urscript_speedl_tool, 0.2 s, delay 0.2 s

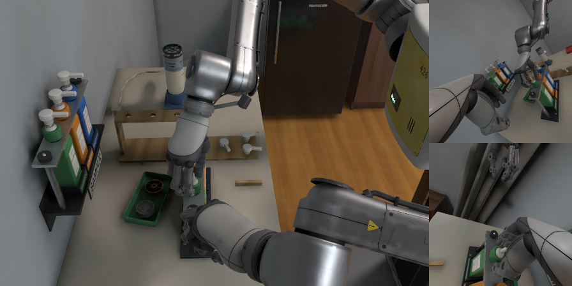R -56 667 638, 0 100 -1, -44 -1 -90, 37, tips 14 24 134, 25 78 136, 6 77 136, -11 44 71. L -20 575 413, -31 91 29, 65 42 -63, 30, tips 15 -28 134, 26 -73 135, 7 -74 135, -11 -43 71. Base. Camera 1638, -1 66 75, 100 2 0

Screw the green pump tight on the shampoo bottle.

speedl(in_tool([-0.008, -0.008, 0.004, 0.00, 0.05, -1.68]), a=5) # right
rq_move(164) # right
set_thumb([0.000, 0.000, 0.000]) # right
set_index([0.000, 0.000, 0.000]) # right
set_middle([0.000, 0.000, 0.000]) # right
set_ring([0.000, 0.000, 0.000]) # right
speedl(in_tool([0.000, -0.003, 0.002, 0.00, 0.00, 0.00]), a=5) # left
rq_move(181) # left
set_thumb([0.000, 0.000, 0.000]) # left
set_index([0.000, 0.000, 0.000]) # left
set_middle([0.000, 0.000, 0.000]) # left
set_ring([0.000, 0.000, 0.000]) # left
set_base([0.000, 0.000, 0.00])
